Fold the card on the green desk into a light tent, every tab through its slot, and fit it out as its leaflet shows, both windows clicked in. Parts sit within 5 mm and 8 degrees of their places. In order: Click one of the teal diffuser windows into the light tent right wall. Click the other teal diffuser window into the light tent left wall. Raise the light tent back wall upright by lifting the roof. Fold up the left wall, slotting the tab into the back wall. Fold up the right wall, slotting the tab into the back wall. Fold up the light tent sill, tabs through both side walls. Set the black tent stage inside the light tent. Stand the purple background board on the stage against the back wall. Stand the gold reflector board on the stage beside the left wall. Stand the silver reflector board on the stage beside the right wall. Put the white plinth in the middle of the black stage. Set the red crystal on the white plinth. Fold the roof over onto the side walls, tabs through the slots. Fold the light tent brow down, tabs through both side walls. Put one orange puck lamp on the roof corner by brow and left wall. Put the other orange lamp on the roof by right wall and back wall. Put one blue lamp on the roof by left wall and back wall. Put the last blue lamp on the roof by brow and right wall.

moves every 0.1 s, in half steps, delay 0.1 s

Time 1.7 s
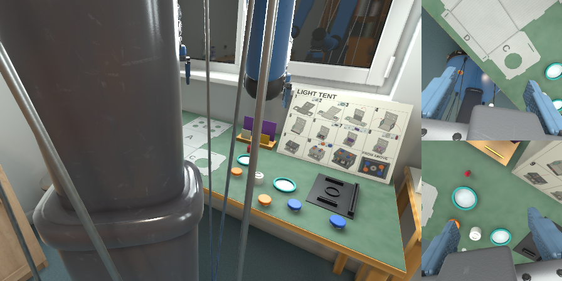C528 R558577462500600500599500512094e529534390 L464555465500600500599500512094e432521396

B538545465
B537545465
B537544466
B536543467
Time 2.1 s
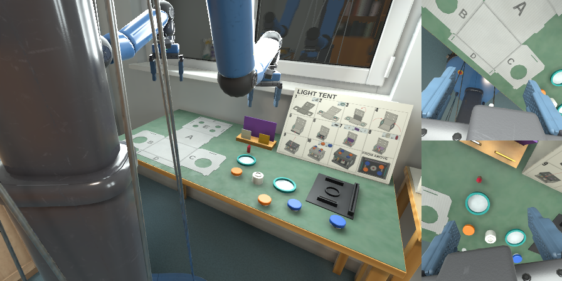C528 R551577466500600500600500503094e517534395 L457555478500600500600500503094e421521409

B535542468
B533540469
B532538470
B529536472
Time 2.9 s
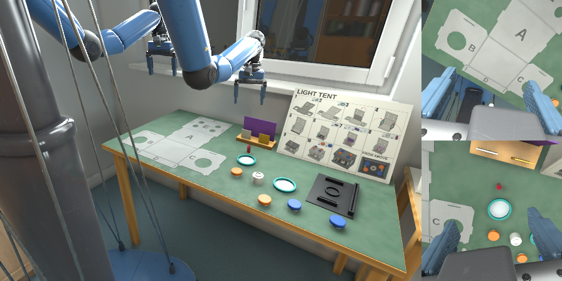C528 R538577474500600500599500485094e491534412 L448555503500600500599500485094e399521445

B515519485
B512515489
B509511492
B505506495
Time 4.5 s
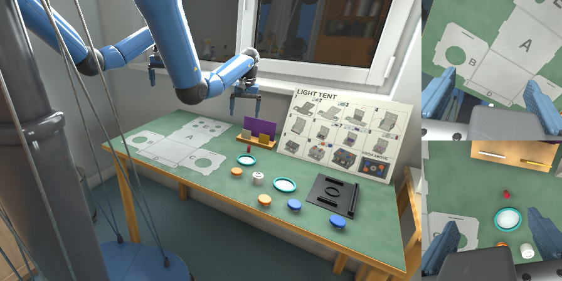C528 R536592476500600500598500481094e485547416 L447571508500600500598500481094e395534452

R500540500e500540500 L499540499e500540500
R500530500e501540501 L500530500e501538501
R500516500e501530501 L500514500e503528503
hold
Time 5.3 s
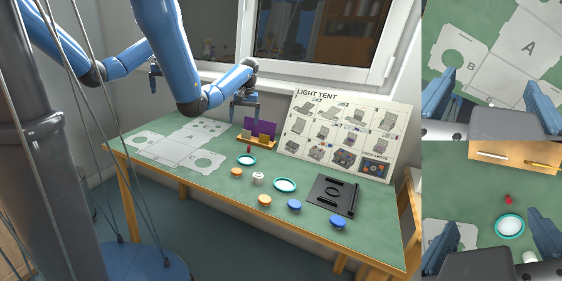C528 R536600476500600500598500481094e486557416 L447578508500600500598500481094e396544452

R507504487
R515508467499498501500
R527514445499496501500
R537520424500496503500
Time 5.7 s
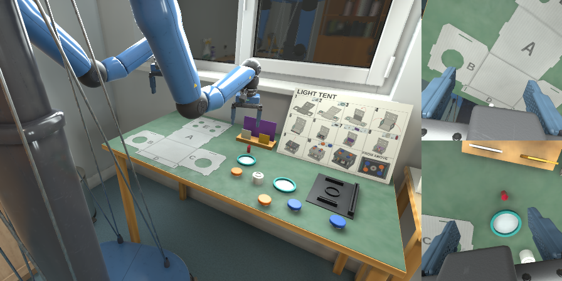C528 R539601471499600499598500482094e486557415 L447578508500600500598500481094e396544452

R541524411499496504500
R542524409497494503500
R542524409499494501500
R542524409500496500500
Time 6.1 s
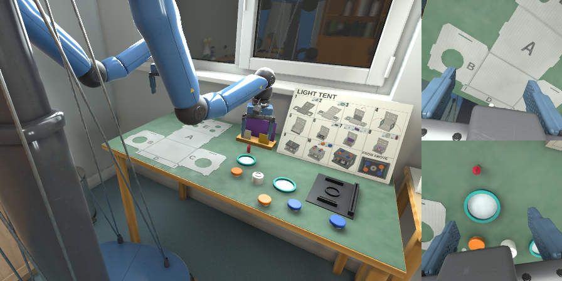C528 R549607450497600499599503486094e486559406 L447578508500600500598500481094e396544452

R541524408500496500500
R539524407499494499500
R539522407499494499500
R538524408500494497500
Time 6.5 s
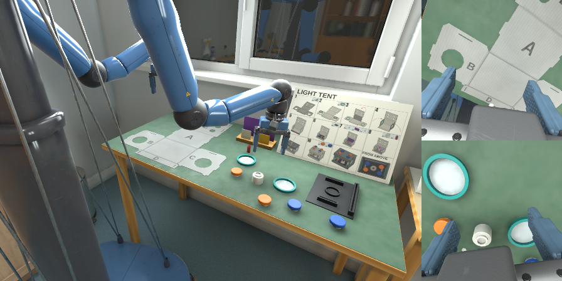C528 R557612432497600499599503490094e486560401 L447578508500600500598500481094e396544452

R538524411501494496500
R537524412501492496500
R531520426
R522514446500496497500
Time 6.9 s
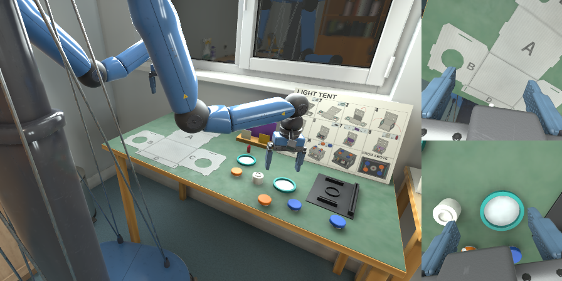C528 R565617412498600500600502495094e487560396 L447578508500600500598500481094e396544452

R513506470
R504502490
R503500500499500499500
hold
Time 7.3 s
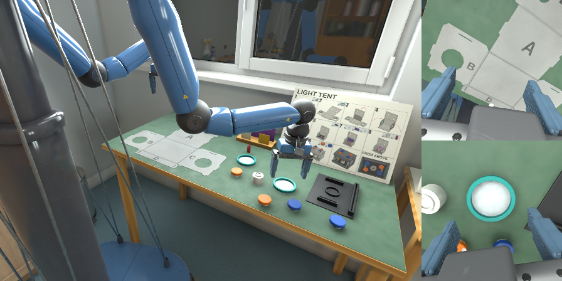C528 R567619407499600500600501497094e488560394 L447578508500600500598500481094e396544452

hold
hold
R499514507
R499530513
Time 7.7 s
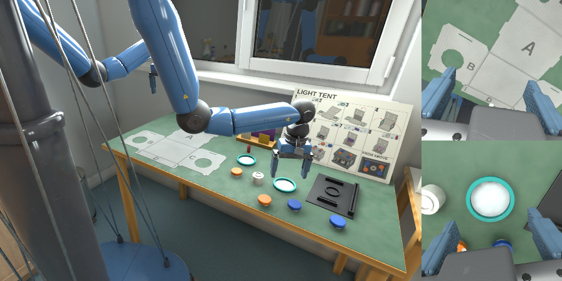C528 R567620407500600500600500496094e489560395 L447578508500600500598500481094e396544452

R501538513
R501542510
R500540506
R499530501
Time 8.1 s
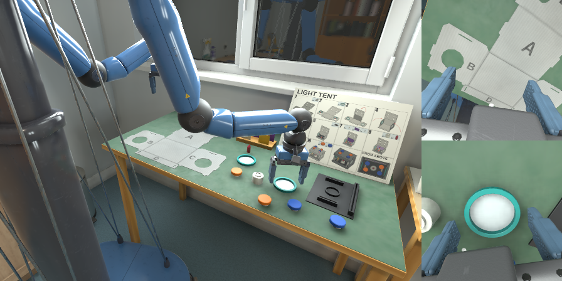C528 R567628409499600500600501497094e490560395 L447578508500600500598500481094e396544452

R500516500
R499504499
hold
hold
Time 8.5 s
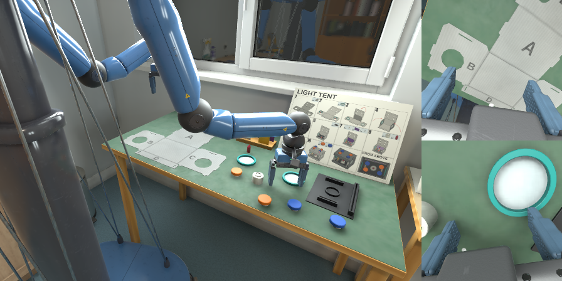C528 R568630409500600500600500497094e490560395 L447578508500600500598500481094e396544452

hold
hold
R500478500500500500460
R501460501500502500500
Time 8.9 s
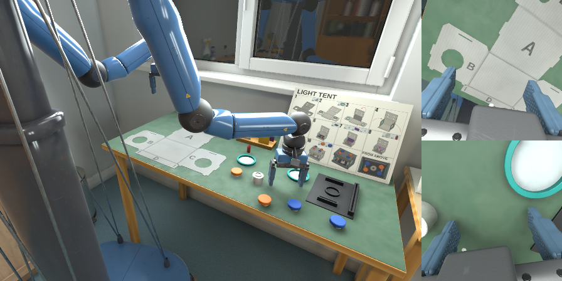C528 R568629409500600500600500497094e490560395 L447578508500600500598500481094e396544452

R504462507503512497500
R510472513504522493514
R514484517507530490500
R518494518508532489500
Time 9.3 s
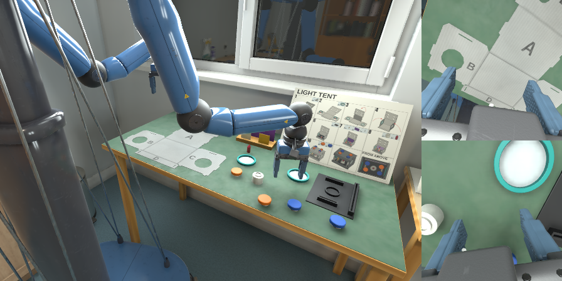C528 R569621411504600502599497485067e489560395 L447578508500600500598500481094e396544452

R518498518508534489500
R517498517508536489500
R517498517510534490500
R517498517510534490500
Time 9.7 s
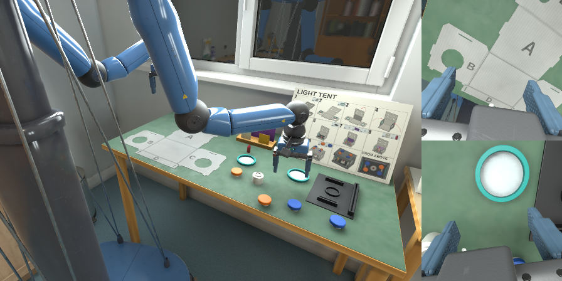C528 R573621415513599506591490459094e487560395 L447578508500600500598500481094e396544452

R516498516510534490500
R514498514510534490500
R514498514510534490500
R514496514510534490500
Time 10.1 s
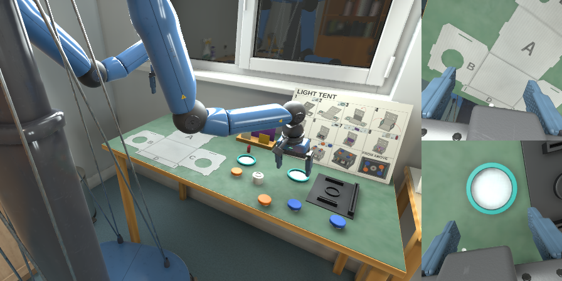C528 R577621419524597509574488433094e485561396 L447578508500600500598500481094e396544452

R516496513513534490500
R514496511513534490500
R513496510511534489500
R513496510511534489500
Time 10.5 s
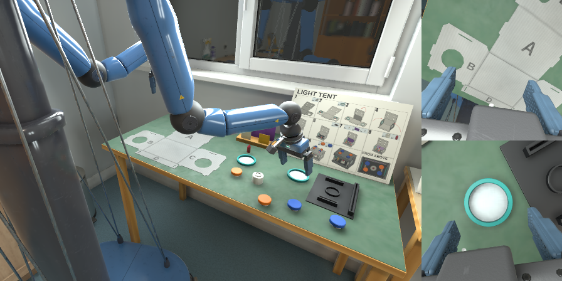C528 R580620422533594510555490417094e484561396 L447578508500600500598500481094e396544452

R513494507513534490500
R513494507513532490500
R514494506511532489500
R514494506511532489500
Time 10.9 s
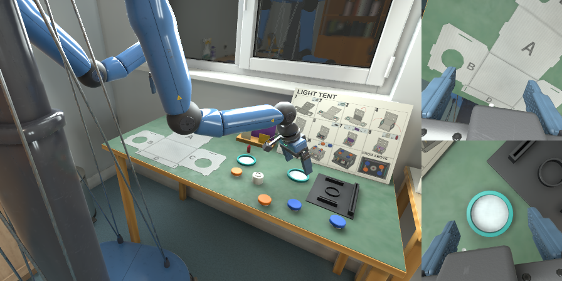C528 R583619423542590509532494405094e482561396 L447578508500600500598500481094e396544452

R510496504511526491500
R506498503508518494500
R503498500504508496500
hold
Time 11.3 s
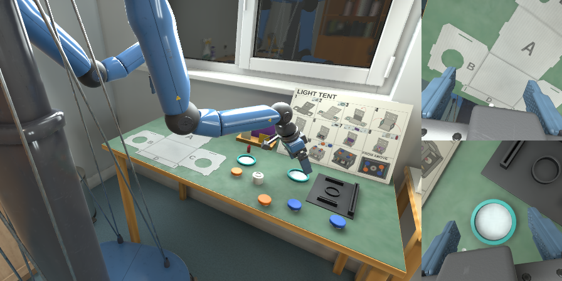C528 R585618424549587507514500401094e480562396 L447578508500600500598500481094e396544452

hold
hold
R507516504
R514534506
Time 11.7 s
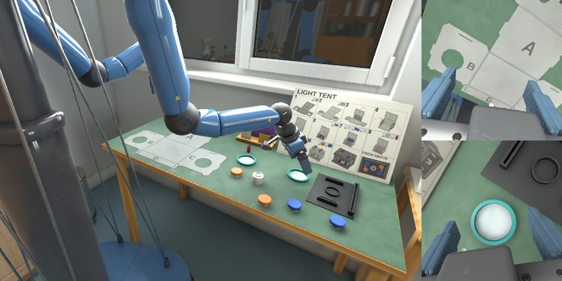C528 R585619424550587507514500401094e480562396 L447578508500600500598500481094e396544452

R513536504
R506532503500502500500
R501528501
R499524499
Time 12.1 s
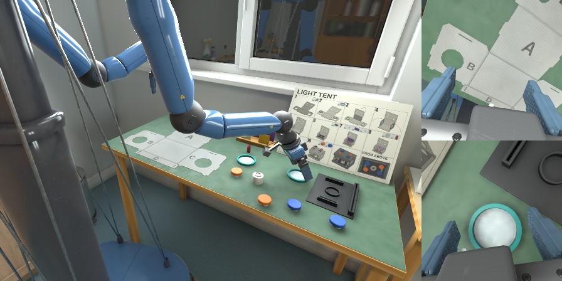C528 R588627425549587507514500401094e484561397 L447578508500600500598500481094e396544452

R499514499
hold
R500500500
R500500500500500500460
R500500500500500500460
R500498500500500500460
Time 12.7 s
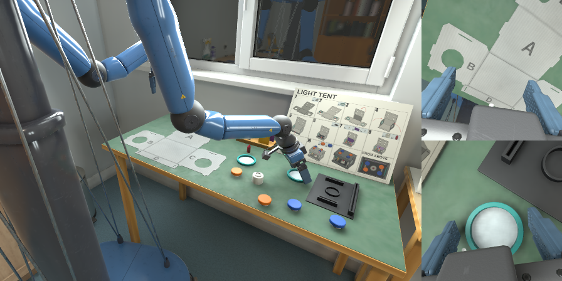C528 R588629425549587507514500401094e484561397 L447578508500600500598500481094e396544452

R500498500500500500460
R500500500500500500460
R500500500500500500490
R500498500499500499490
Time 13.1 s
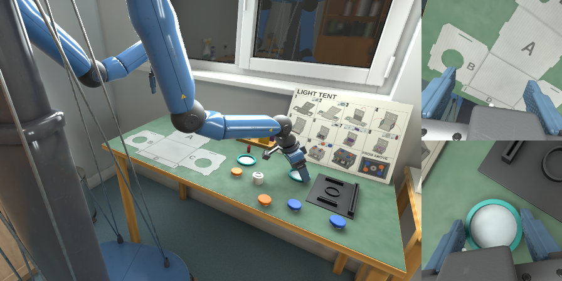C528 R588629425549587507514500401076e484561397 L447578508500600500598500481094e396544452

R499500499500500500490
R499500499
hold
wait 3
R500478500
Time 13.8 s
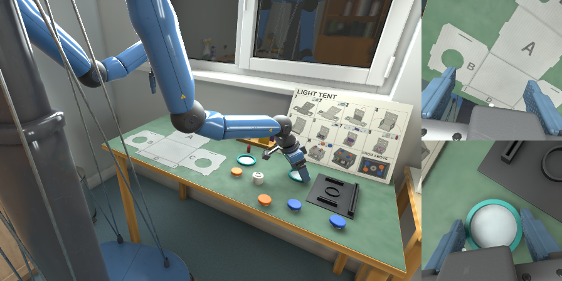C528 R588629425549587507514500401076e484561397 L447578508500600500598500481094e396544452

R496454499
R479434490497500500500
R460420486496500501500
R450416499496496501500
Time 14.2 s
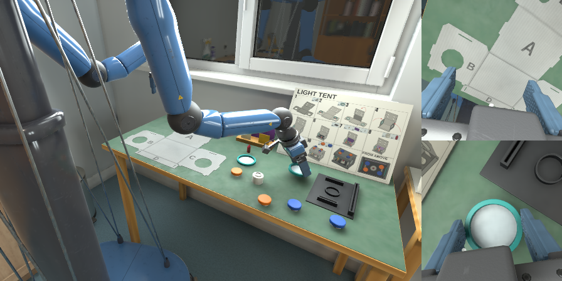C528 R586621424550587506514499401076e481562396 L447578508500600500598500481094e396544452

R451422513500494500500
R462442524503494500500
R477466528504496499500
R490484518
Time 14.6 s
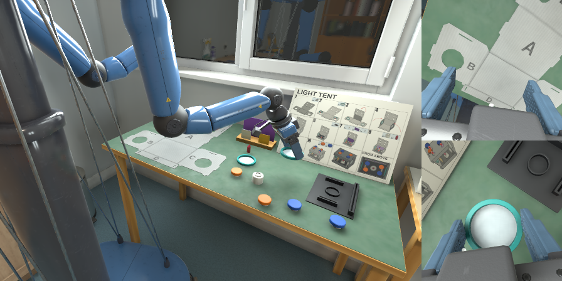C528 R575604426549587508517499401076e473563394 L447578508500600500598500481094e396544452

R497496508500498500500
hold
hold
R500498497
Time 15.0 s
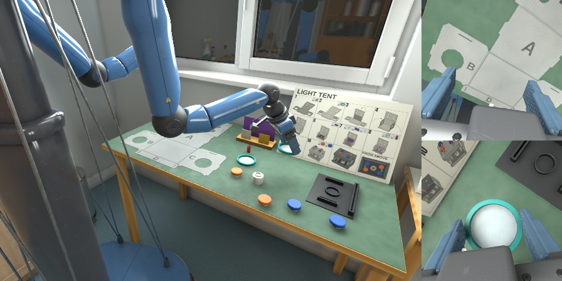C528 R574602429549587509518500402076e472563394 L447578508500600500598500481094e396544452

B505502500
B513506500
R499500504500500500500 B519509500
B518509500
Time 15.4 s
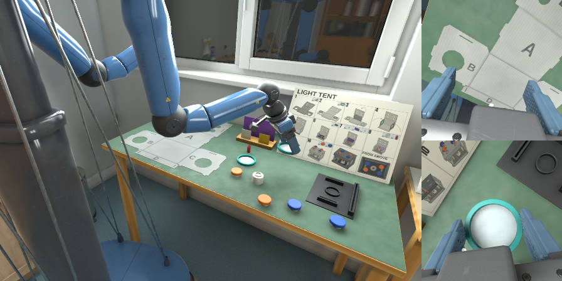C528 R574602432549587509518500402076e471563399 L446578511500600501598500481094e395544457

B511505500
hold
hold
hold
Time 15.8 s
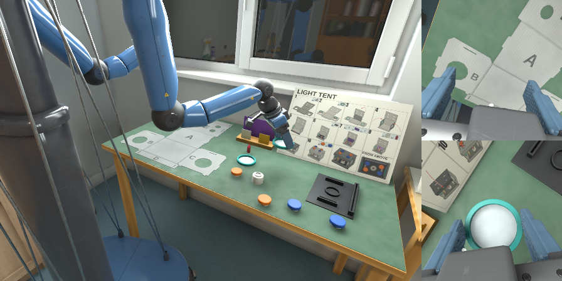C528 R572602438550586509518499402076e470563402 L445579518500600499598500481094e394544460

hold
hold
hold
hold
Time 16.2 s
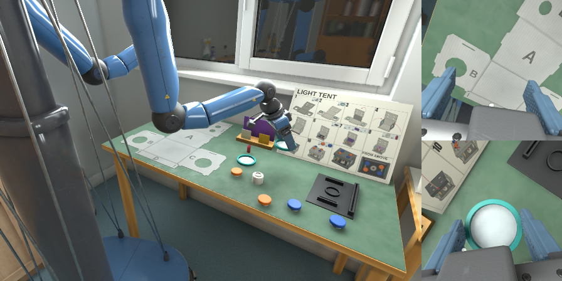C528 R572602436549586509518500402076e470563402 L445578516500600500598500481094e394544460

hold
hold
hold
R482506510499500501500
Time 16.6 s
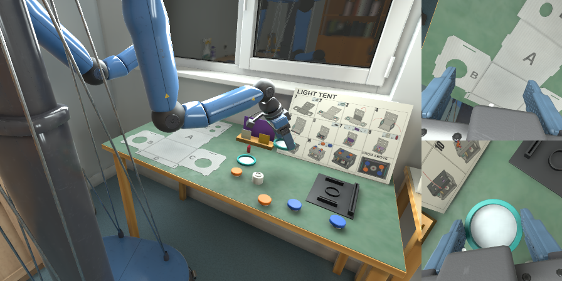C528 R572602437549586509518500402076e470563402 L445578516500600500598500481094e394544460

R459514524496500501500
R435520534494498503500
R415526540496496504500
R405526538496496504500
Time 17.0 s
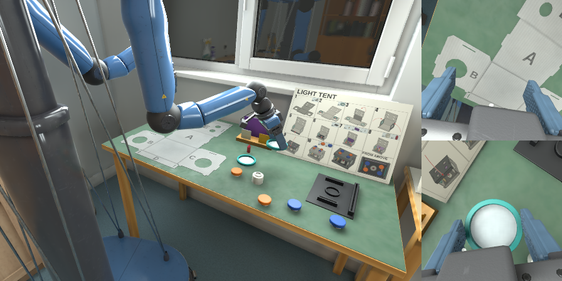C528 R562606442548588507519497402076e463563399 L445578516500600500598500481094e394544460

R404524534494496503500
R401524529496494501500
R398522523496492501500
R397520516497490500500
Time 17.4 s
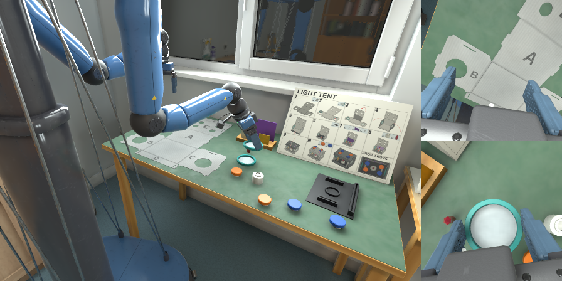C528 R540611449547588505523493403076e454563390 L445578516500600500598500481094e394544460

R395520509500488500500
R395520500503486500500
R397520493504484499500
R400522488508480500500
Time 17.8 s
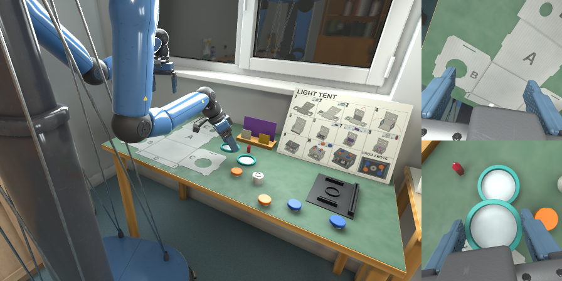C528 R520615451547588508530493405076e449560379 L445578516500600500598500481094e394544460

R404524483511478500500
R424520483510480501500
R448514487508484503500
R475506494
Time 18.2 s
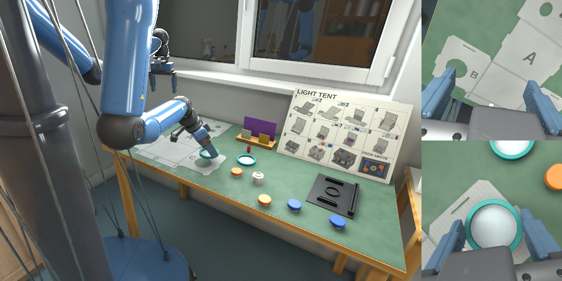C528 R500620448546587520544498410076e451554360 L445578516500600500598500481094e394544460

R492502500
hold
hold
hold
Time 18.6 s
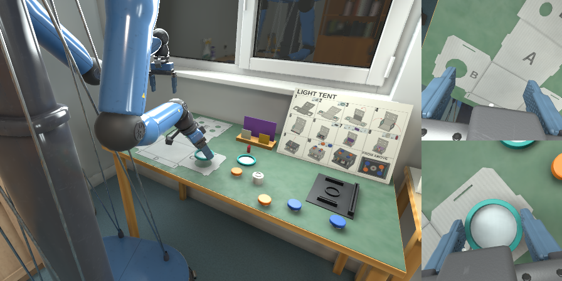C528 R496621447544587524547500412076e452553357 L445578516500600500598500481094e394544460

hold
R499518499
R497536497499500499500
R497538497
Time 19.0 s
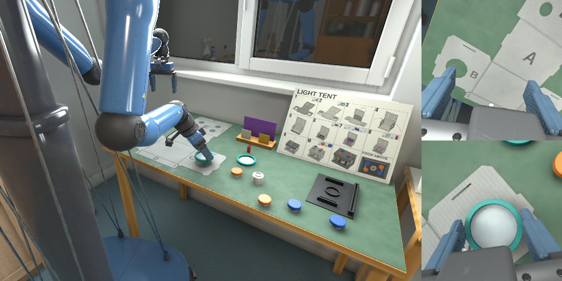C528 R496623447544587523547500412076e452553358 L445578516500600500598500481094e394544460

R497530500
R499522499
R499512499
R499508499
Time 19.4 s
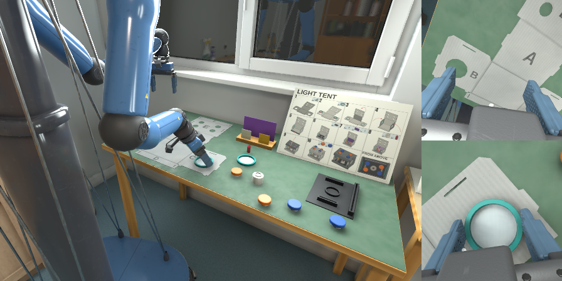C528 R496629447545586523547499412076e453554359 L445578516500600500598500481094e394544460

hold
hold
R500492497
R500478497
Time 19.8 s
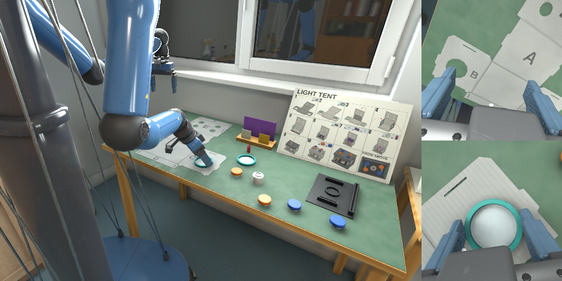C528 R496629447545586523547499412076e454554359 L445578516500600500598500481094e394544460

R500470500500502500500
R500470500
R500480500
hold
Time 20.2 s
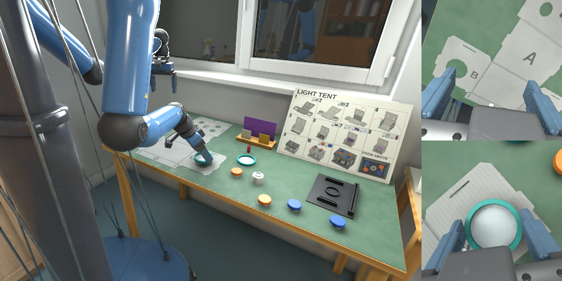C528 R496623447545586523546499411076e453553358 L445578516500600500598500481094e394544460

hold
hold
hold
R500512500499500501500
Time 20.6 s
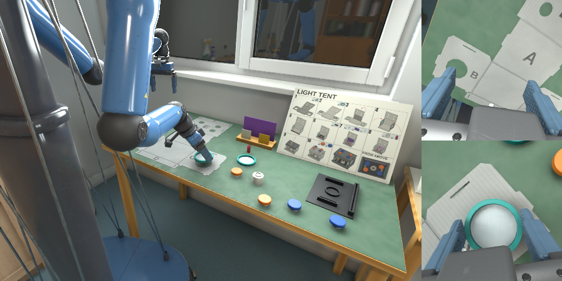C528 R496623447545587523546499411076e453553357 L445578516500600500598500481094e394544460

R499526501497500503500
R499526501
R500522500
R500516500
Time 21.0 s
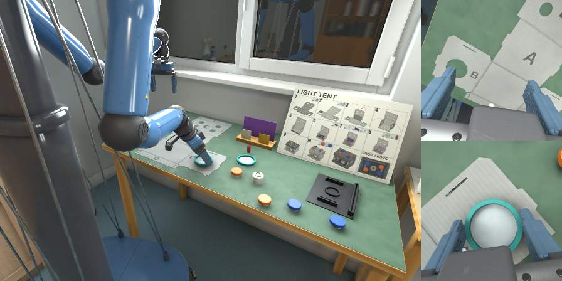C528 R496628447544587522546499411076e453554359 L445578516500600500598500481094e394544460

R499510499
R499506499
hold
hold
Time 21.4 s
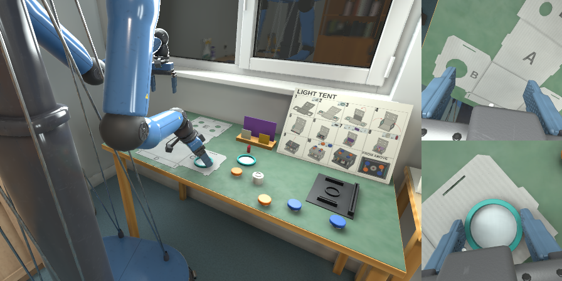C528 R496629447544587522546499411076e453554360 L445578516500600500598500481094e394544460

R500500500
hold
hold
R500500500
R500500500500500500518
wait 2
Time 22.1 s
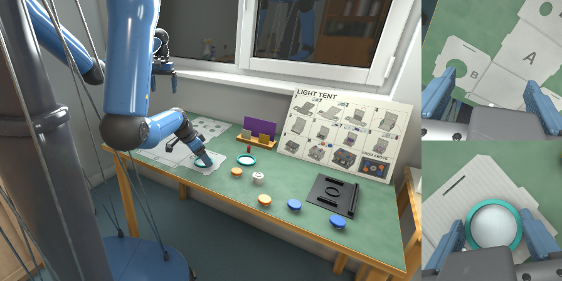C528 R496629447544587522546499411076e453554360 L445578516500600500598500481094e394544460

hold
hold
hold
hold
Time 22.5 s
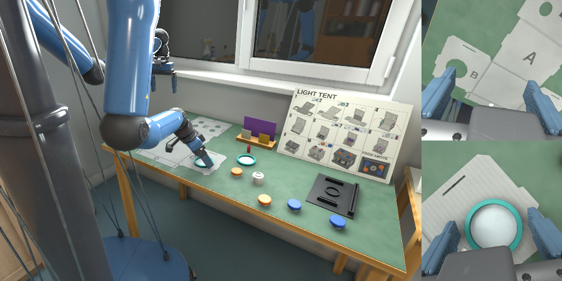C528 R496629447544587522546499411094e453554360 L445578516500600500598500481094e394544460

hold
R500482500
R504464501496500501500
R527460510490504507500
R555464521486510514500
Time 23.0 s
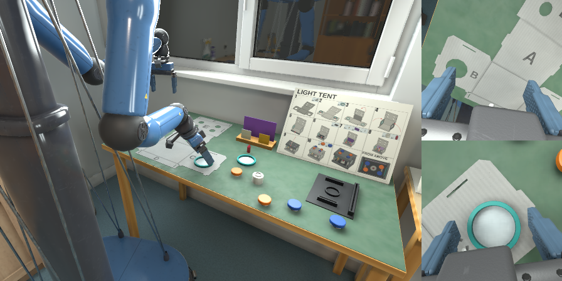C528 R497625447543588520546497411094e453554360 L445578516500600500598500481094e394544460

R575474524483510520500
R585486517482508527500
R591492508483504528500
R591492500487500530500
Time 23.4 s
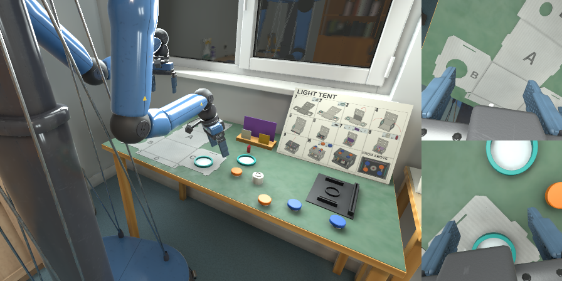C528 R514620451527596506541494409094e450560380 L445578516500600500598500481094e394544460

R588494491490496530500
R583494487493492530500
R565494489496492524500
R544496493497494514500
